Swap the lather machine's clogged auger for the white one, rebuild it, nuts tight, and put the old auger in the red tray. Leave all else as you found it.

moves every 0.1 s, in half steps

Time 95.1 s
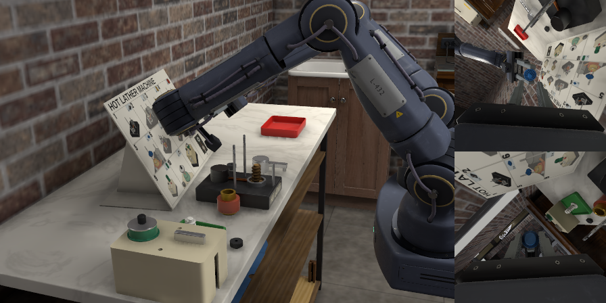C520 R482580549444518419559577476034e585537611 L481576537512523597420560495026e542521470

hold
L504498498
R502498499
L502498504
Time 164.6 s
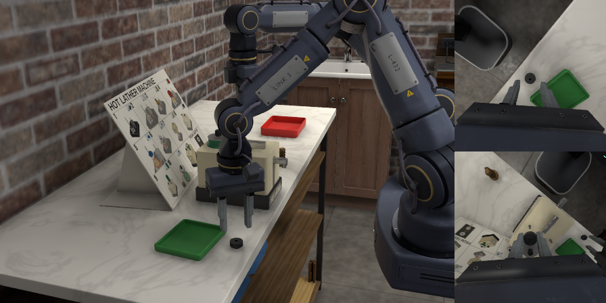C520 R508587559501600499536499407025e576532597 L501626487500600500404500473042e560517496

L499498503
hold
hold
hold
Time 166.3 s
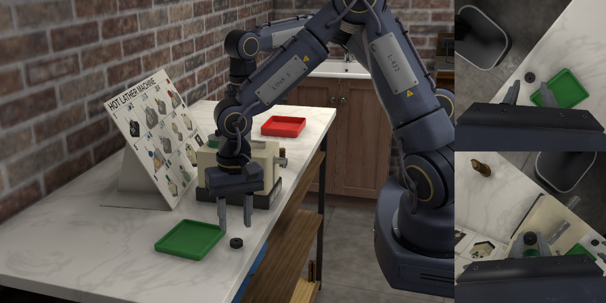C520 R508602559500600500531500405025e575536599 L501626488500600500404500473042e560517496

R502504499500594500500
R502500499501618502500
R502500499501622502500
R502500499500622500500e503484480
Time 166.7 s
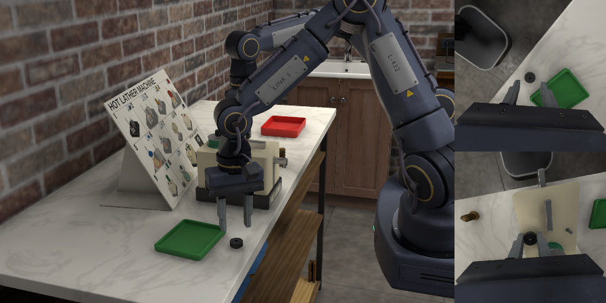C520 R508602559500600500449500414025e576531596 L501626488500600500404500473042e560517496

R502500499500622500500
R502500499500622500500
R502500499500620500500
R502500499500622500500
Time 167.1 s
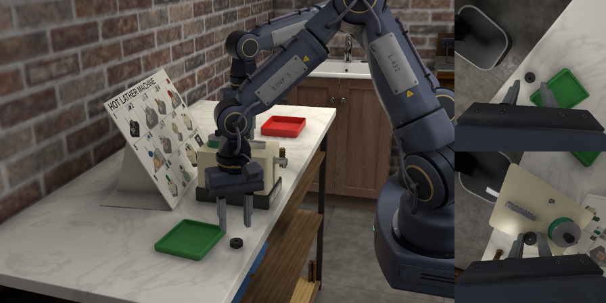C520 R508602559500600500401500488025e578527591 L501626488500600500404500473042e560517496

R502500499500620500500
R502500499500620500500
R502500499500622500500
R502500499499622498500e499492480
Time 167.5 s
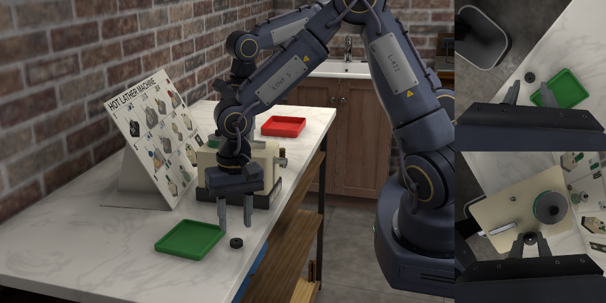C520 R508602559500600500427500568025e579523585 L501626488500600500404500473042e560517496

R502500499499624498500
R502500499500622500500
R502500499500618500500
R502500499500620500500
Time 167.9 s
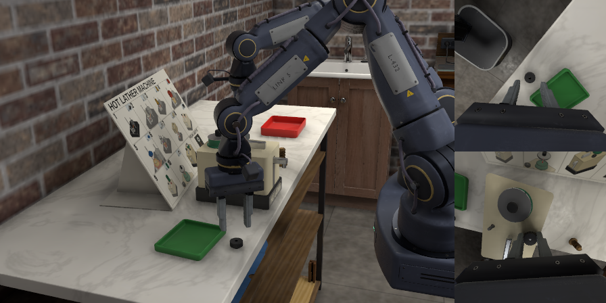C520 R508602559500600500510500600025e580521580 L501626488500600500404500473042e560517496

R502500499500620500500
R502500499500620500500
R502500499500620500500
R502500499500620500500
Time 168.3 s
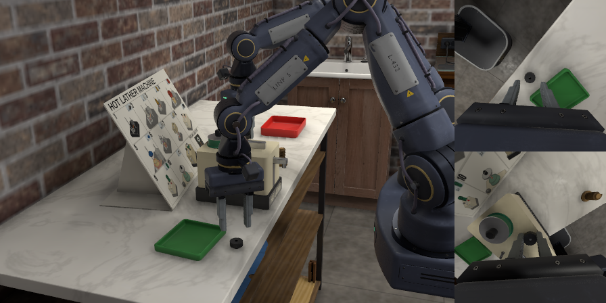C520 R508602559500600500584500555025e581519574 L501626488500600500404500473042e560517496

R502500499500622500500
R502500499500620500500
R502500499500620500500
R502500499500620500500e498498474
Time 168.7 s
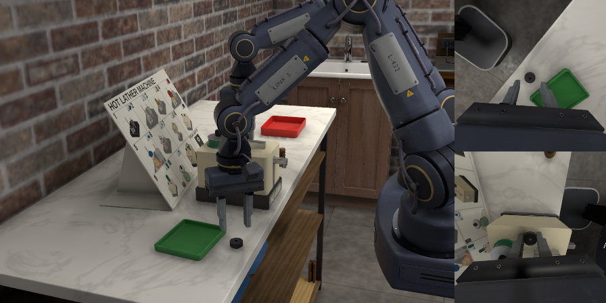C520 R508603559500600500595500469025e581517567 L501626488500600500404500473042e560517496

R502500499500620500500
R502500499500620500500
R502500499500614500510
R502500499500572500500
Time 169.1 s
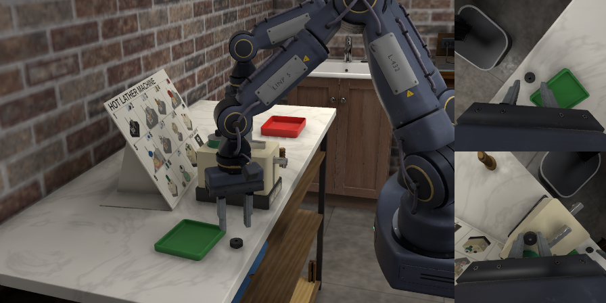C520 R508603559500600500540500409025e581516561 L501626488500600500404500473042e560517496

R502500499500524500500
hold
R503498501500492500500
R503498501500450500500
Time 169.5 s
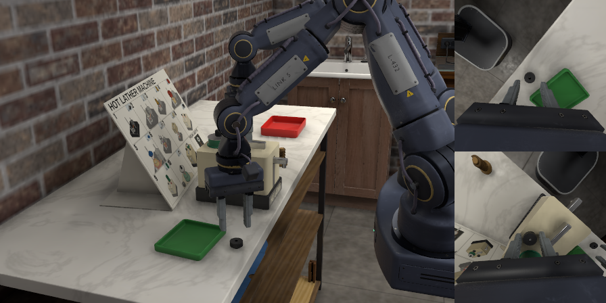C520 R508603559500600500543500410035e581516560 L501626488500600500404500473042e560517496

R502498499500404500500
R502498499500384500500
R503498501500380500500
R503498501500378500500
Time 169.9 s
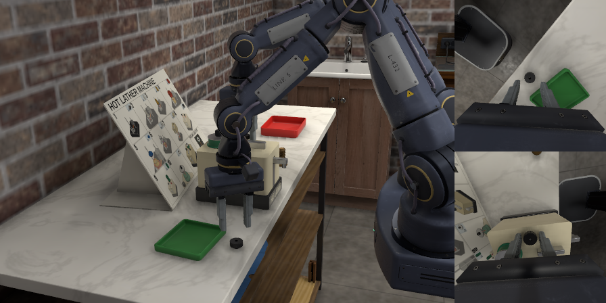C520 R508603559500600500596500472035e581517566 L501626488500600500404500473042e560517496

R503498501500380500500
R502498499500380500500
R502498499500380500500
R502498499500378500500
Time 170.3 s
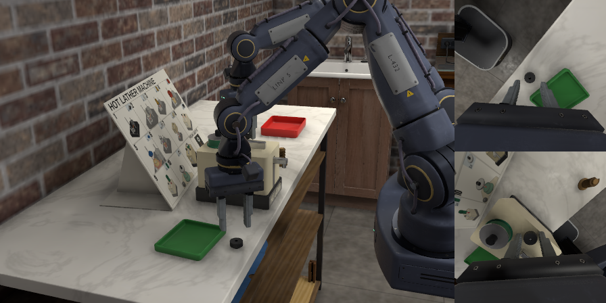C520 R508602559500600500581500558035e581518572 L501626488500600500404500473042e560517496

R503500501500378500500
R503500501500380500500
R502498499499380498500e493516533
R502498499499380498500
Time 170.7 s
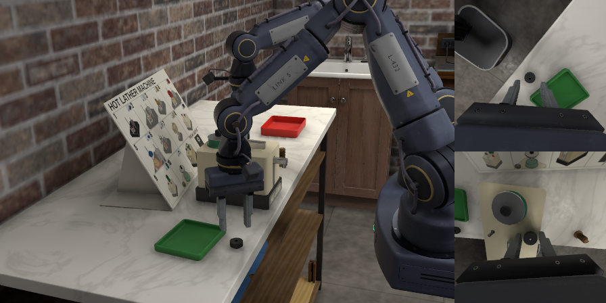C520 R508602559501600500506500600035e580521579 L501626488500600500404500473042e560517496

R502500499500382500500
R502498499500378500500
R502498499500380500500
R502498499500380500500
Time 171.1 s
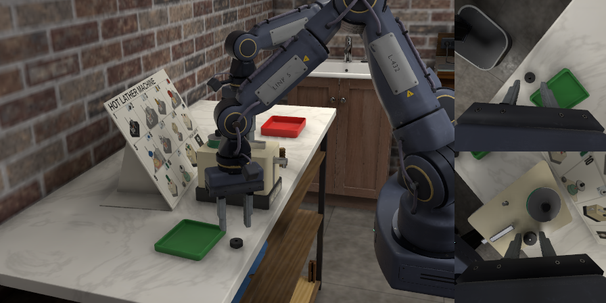C520 R508602559500600500425500566035e579523585 L501626488500600500404500473042e560517496

R504500498500380500500
R502500499500382500500
R503498501500382500500
R503498501500380500500
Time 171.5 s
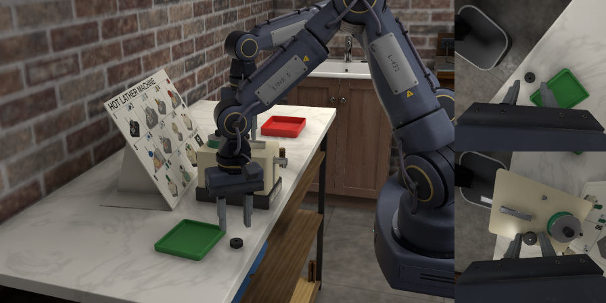C520 R508602559500600500401500483035e578526589 L501626488500600500404500473042e560517496

R502498499500380500500e490524528
R502500499500380500500
R502500499500380500500
R502498499500380500500
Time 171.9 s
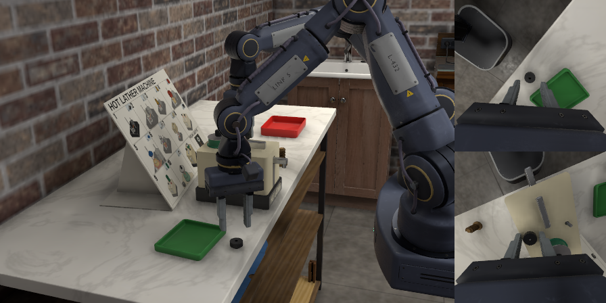C520 R508602559500600500452500412035e576531595 L501626488500600500404500473042e560517496

R502498499500380500500
R502498499498380501500
R502500499500388500486
R502500499500428500500
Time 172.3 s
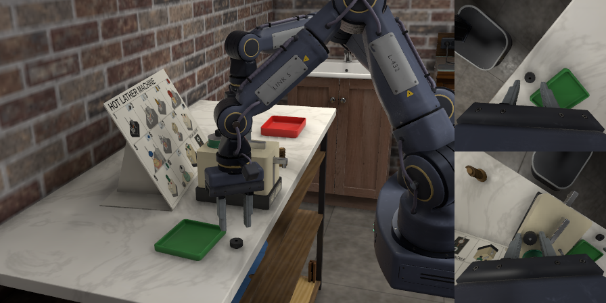C520 R508602559500600500532500405035e575535599 L501626488500600500404500473042e560517496

R502498499
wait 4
R502498499500500500494
hold
hold
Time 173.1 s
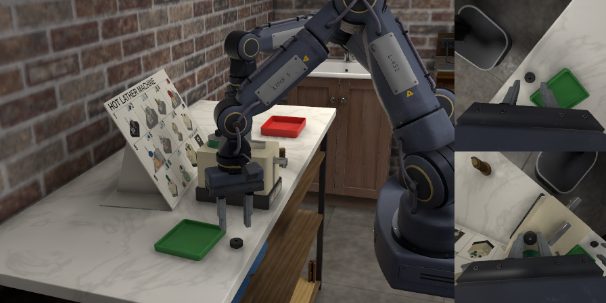C520 R508602559500600500536500407025e575536599 L501626488500600500404500473042e560517496

R502498499500550500500
R502498499500600500500e502486487
R502498499500618500500
R502498499502622499500
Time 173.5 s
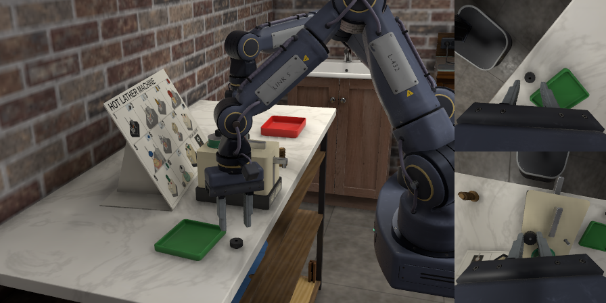C520 R508602559500600499480499402025e576533597 L501626488500600500404500473042e560517496

R502498499502622499500
R502498499500620500500
R502498499500620500500
R502498499502622499500
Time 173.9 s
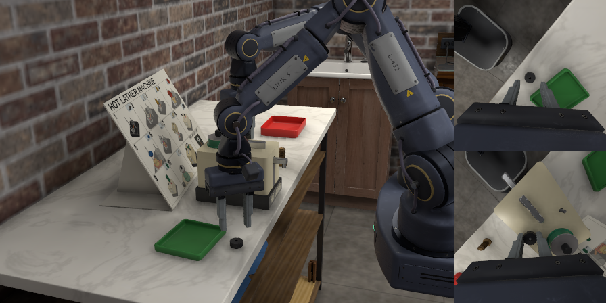C520 R508602559500600500411500455025e577528592 L501626488500600500404500473042e560517496

R502498499502622499500e502488478
R502498499500622500500
R502498499500622500500
R502498499500618500500
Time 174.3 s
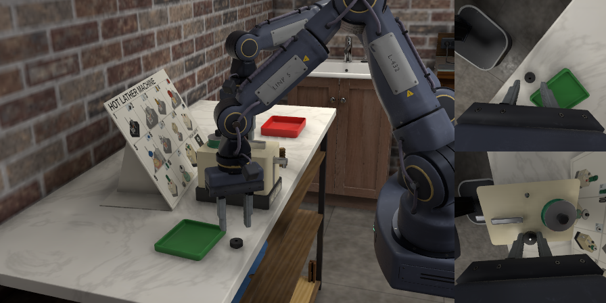C520 R508602559500600500409500542025e579525587 L501626488500600500404500473042e560517496

R502498499500618500500
R502498499500620500500
R502498499500622500500
R502498499500622500500
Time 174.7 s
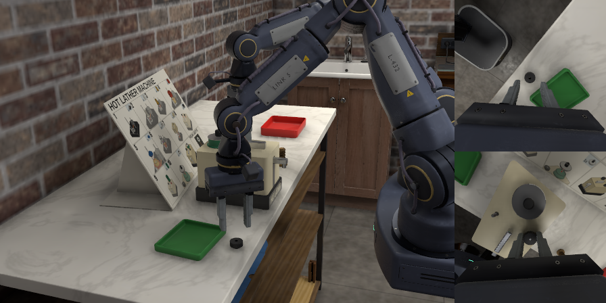C520 R508602559500600500475500597025e580522582 L501626488500600500404500473042e560517496

R502498499500624500500
R502498499500622500500
R502498499500620500500
R502498499500620500500
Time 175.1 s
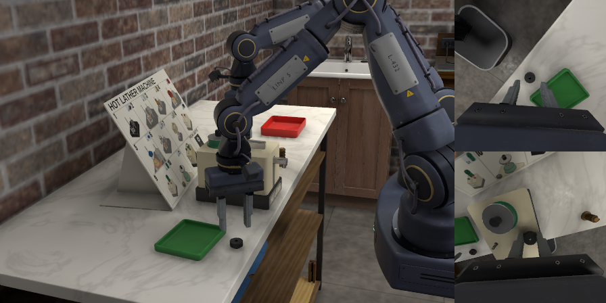C520 R508603559500600500560500580025e580519575 L501626488500600500404500473042e560517496

R502498499500622500500e500496478
R502498499500622500500
R502498499500622500500
R502498499500622500500
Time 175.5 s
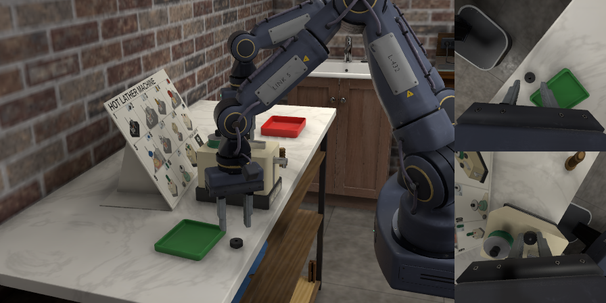C520 R508603559500600500600500502025e581518570 L501626488500600500404500473042e560517496

R502498499500622500500
R502498499500622500500
R502498499500622500500
R502498499500614500510
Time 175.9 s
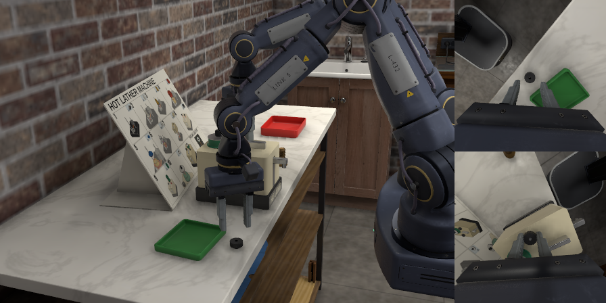C520 R508603559499600500563500422025e582516562 L501626488500600500404500473042e560517496

R502498499500568500500
R502498499500526500500
hold
R503500501500492500500
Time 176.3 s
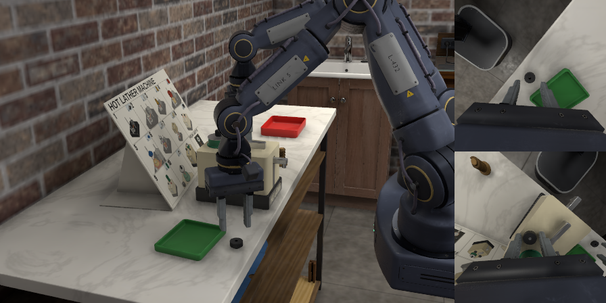C520 R507602559500600500536500407035e582516560 L501626488500600500404500473042e560517496

R503500501500450500500
R503498501500404500500
R503498501500384500500
R503498501500378500500
